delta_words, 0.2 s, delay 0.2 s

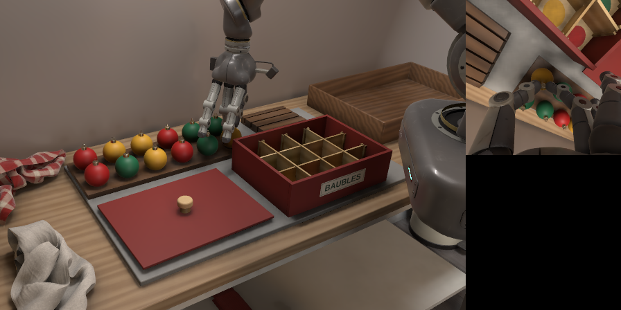R 17 533 1115, -3 100 -8, -38 -9 -92, 8, tips 0 -17 176, 30 110 168, 0 15 178, -30 110 168. Base. Camera 628, 2 49 87, 100 -3 0

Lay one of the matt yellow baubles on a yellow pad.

R right 1 up 4 near 2 close 8t500503499i500501499m500496498r500500500 B500500500
